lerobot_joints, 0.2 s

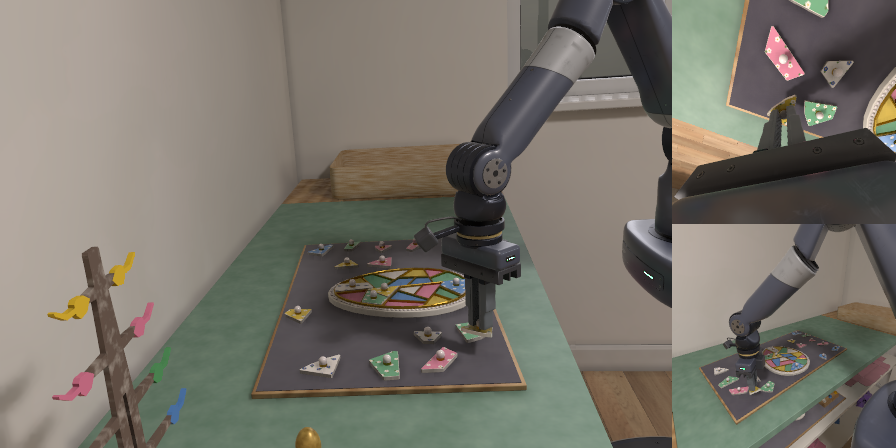R joints -30 47 86 1 47 -10, 470 239 66, 0 1 -100, 64 -77 -1, 11. Torso joints 478. Base. Camera 582 1128 484, 10 -95 -28, -99 -8 -8
{"j1.pos": -30.0, "j2.pos": 47.4, "j3.pos": 85.7, "j4.pos": 0.6, "j5.pos": 46.6, "j6.pos": -10.0, "grip.pos": 10, "t1.pos": 477.9, "forward.pos": 0.0, "left.pos": 0.0, "turn_left.pos": 0.0}

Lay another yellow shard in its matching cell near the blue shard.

{"j1.pos": -24.4, "j2.pos": 45.7, "j3.pos": 87.6, "j4.pos": 0.2, "j5.pos": 46.2, "j6.pos": -30.2, "grip.pos": 0, "t1.pos": 478.0, "forward.pos": 0.0, "left.pos": 0.0, "turn_left.pos": 0.0}
